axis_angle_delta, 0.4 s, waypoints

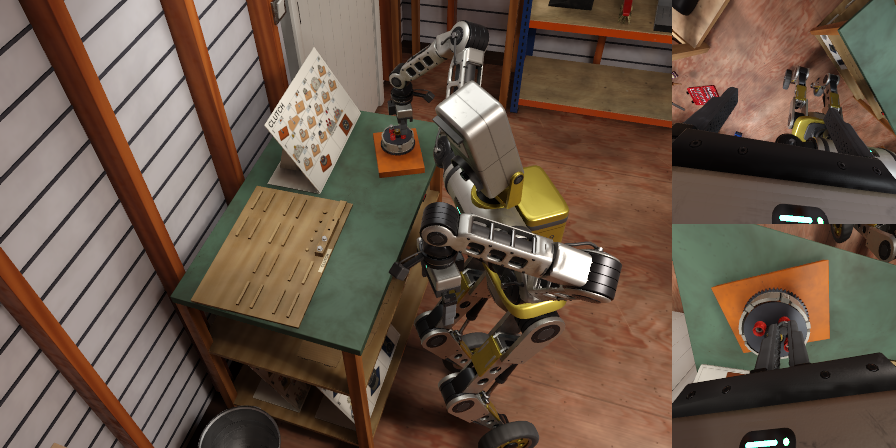R 83 -578 130, 0 0 -100, 16 99 0, 11. L 283 287 466, 0 0 -100, 0 -100 0, 110. Base. Camera 550 980 1527, -9 -66 -75, -97 24 -10

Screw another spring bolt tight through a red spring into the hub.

right position: 0.0 -0.1 0.0; rotation: 0.00 0.00 1.00 0.5; gripper: 2.6
left position: 0.0 0.0 0.0
